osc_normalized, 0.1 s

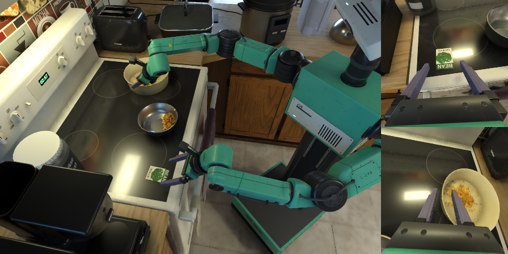R 495 -633 1001, 25 -67 -70, -82 -53 22, 36. L 597 -195 957, 49 -56 -67, -75 -66 0, 80. Camera 740 196 1705, -33 -53 -78, -83 56 -4

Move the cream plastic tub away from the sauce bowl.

[-0.008, 0.026, 0.103, 0.000, 0.000, 0.000, 0.09, -0.021, 0.019, 0.107, 0.000, 0.000, 0.000, -1.00]
